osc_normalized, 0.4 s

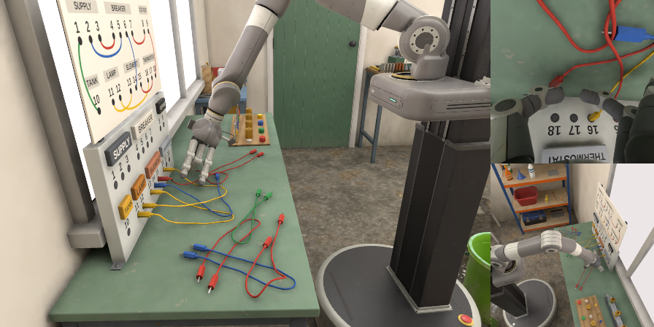R 751 -67 27, 49 12 -86, -11 99 7, 22, tips 0 -24 158, 30 122 159, 0 22 160, -30 125 157. Camera 623 925 479, -5 -91 -41, -100 8 -4

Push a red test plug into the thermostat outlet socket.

[0.004, 0.003, -0.061, -0.005, 0.001, 0.033, 0.70, 0.000, 0.000, 0.000, 0.000, 0.000, 0.000, 0.000, 0.000, 0.000, 0.000, 0.000, 0.000]
